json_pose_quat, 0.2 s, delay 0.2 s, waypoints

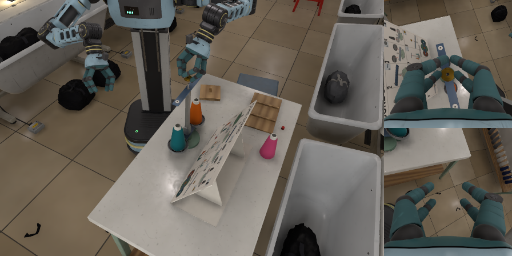R 543 -108 251, 63 17 -76, 63 -69 36, 50, tips 18 -33 131, 19 33 131, -19 33 131, -19 -33 131. L 588 231 366, 49 -42 -76, -65 -76 0, 1, tips 19 11 128, 19 -6 126, -19 -20 131, -19 20 131. Base. Camera 1357 250 942, -67 1 -74, -2 100 3
{"right": {"position": [0.543, -0.108, 0.251], "rotation": [0.056, 0.852, 0.392, 0.342], "gripper": 0.050, "thumb": [0.018, -0.033, 0.131], "index": [0.019, 0.033, 0.131], "middle": [-0.019, 0.033, 0.131], "ring": [-0.019, -0.033, 0.131]}, "left": {"position": [0.588, 0.231, 0.366], "rotation": [0.119, 0.881, -0.326, 0.323], "gripper": 0.001, "thumb": [0.019, 0.011, 0.128], "index": [0.019, -0.006, 0.126], "middle": [-0.019, -0.020, 0.131], "ring": [-0.019, 0.020, 0.131]}, "base": [0.000, 0.000, 0.000]}

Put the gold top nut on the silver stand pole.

{"right": {"position": [0.543, -0.107, 0.251], "rotation": [0.057, 0.852, 0.392, 0.342], "gripper": 0.051, "index": [0.019, 0.034, 0.132], "middle": [-0.019, 0.034, 0.131], "ring": [-0.019, -0.034, 0.131]}, "left": {"position": [0.588, 0.231, 0.353], "rotation": [0.120, 0.882, -0.323, 0.323], "gripper": 0.000, "middle": [-0.019, -0.005, 0.125], "ring": [-0.019, 0.005, 0.125]}}
